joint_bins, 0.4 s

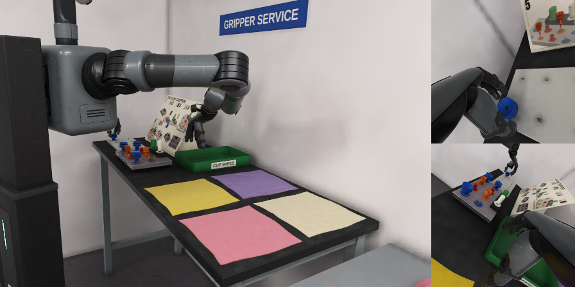R joints 66 80 -82 106 -61 39 132, 488 -136 147, -1 1 -100, 34 94 1, 96, tips 17 -13 122, 29 106 123, 6 107 125, -18 107 121. L joints 17 45 3 72 32 -60 18, 602 587 55, 0 0 -100, -91 -42 0, 54, tips 17 -11 123, 27 -82 125, 6 -82 125, -13 -40 67. Torso joints 718. Base. Camera -471 -973 452, 77 59 -24, 62 -79 4

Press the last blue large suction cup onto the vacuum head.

128 128 128 128 128 128 128 255 128 128 128 128 128 128 128 128 128 128 128 128 128 126 126 123 127 134 127 145 128 128 128 128 128 128 128 128 128 128 128 128 128 128 128 128
